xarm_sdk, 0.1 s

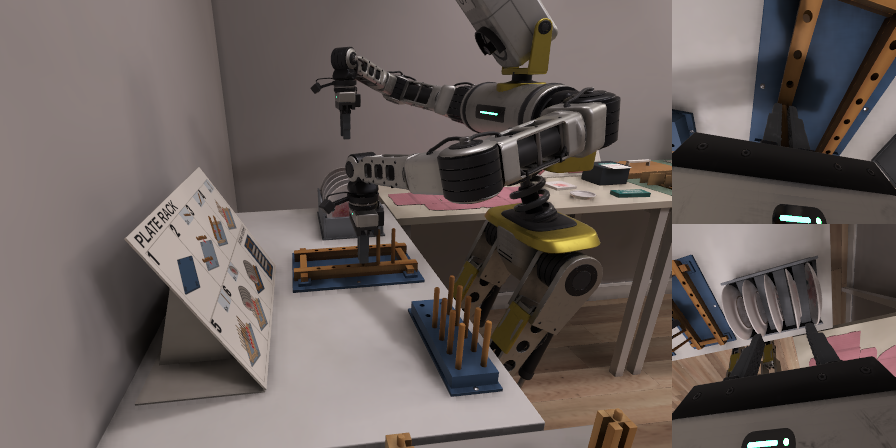R 379 -330 283, 0 0 -100, -9 -100 0, 58. L 423 52 54, 0 0 -100, -8 -100 0, 8. Base. Camera 627 855 447, -16 -92 -35, -98 19 -3
right.set_servo_cartesian([379.4, -329.8, 282.6, -179.9, -0.2, -5.0])
right.set_gripper_position(451)
left.set_servo_cartesian([423.3, 51.9, 54.3, -179.9, -0.1, -4.6])
left.set_gripper_position(63)
base.move(0.0, 0.0, 0.0)

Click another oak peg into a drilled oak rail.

right.set_servo_cartesian([380.7, -329.9, 282.0, -179.9, -0.1, -5.0])
left.set_servo_cartesian([423.2, 52.0, 47.1, -180.1, 0.0, -4.6])
left.set_gripper_position(0)
base.move(0.2, -0.1, 0.0)
